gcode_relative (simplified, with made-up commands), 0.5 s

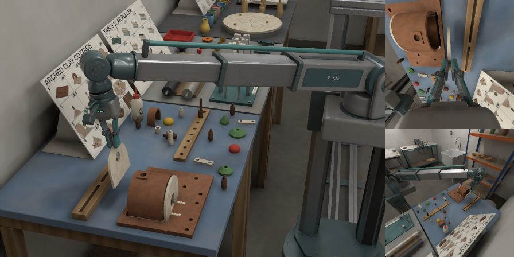R 578 -687 176, 1 15 -99, 2 -99 -15, 6. Base. Camera 1691 -149 942, -83 -23 -51, -27 96 0

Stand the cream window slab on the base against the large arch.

G91 G1 X24.1 Y23.3 Z-32.7 A3.0 B-0.5 C0.7 S0.3
